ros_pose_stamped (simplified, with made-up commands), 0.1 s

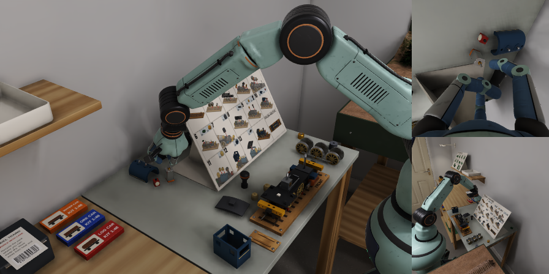R 620 -56 78, 25 -32 -92, 58 -71 40, 38, tips 0 28 104, 23 14 146, -23 13 147. Base. Camera 244 832 744, 24 -82 -52, -96 -26 -3
pose: {position: {x: 0.6203, y: -0.0557, z: 0.0783}, orientation: {x: 0.921, y: 0.330, z: 0.066, w: 0.195}}
gripper: {position: 0.0384}
thumb: {thumb_x: 0.0000, thumb_y: 0.0279, thumb_z: 0.1043}
index: {index_x: 0.0232, index_y: 0.0137, index_z: 0.1463}
middle: {middle_x: -0.0233, middle_y: 0.0134, middle_z: 0.1467}
base: {forward: 0.0000, left: 0.0000, turn_left: 0.000}

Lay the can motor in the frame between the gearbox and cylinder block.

pose: {position: {x: 0.6199, y: -0.0559, z: 0.0737}, orientation: {x: 0.922, y: 0.327, z: 0.067, w: 0.195}}
gripper: {position: 0.0383}
thumb: {thumb_x: 0.0000, thumb_y: 0.0284, thumb_z: 0.1039}
index: {index_x: 0.0228, index_y: 0.0136, index_z: 0.1462}
middle: {middle_x: -0.0229, middle_y: 0.0137, middle_z: 0.1467}
base: {forward: 0.0002, left: -0.0001, turn_left: 0.000}
